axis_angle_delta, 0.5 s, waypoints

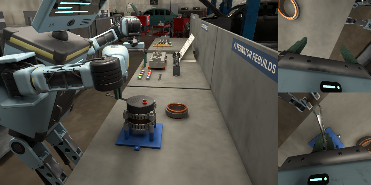R 343 23 997, 1 -1 -100, 49 87 0, 12. L 399 217 1112, 0 0 -100, -100 0 0, 110. Base. Camera 569 -885 1397, -12 92 -38, 99 12 -2

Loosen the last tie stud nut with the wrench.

right position: -2.8 -0.3 1.3; rotation: -0.02 0.00 -1.00 1.3; gripper: 0.0
left position: 0.0 0.0 0.0
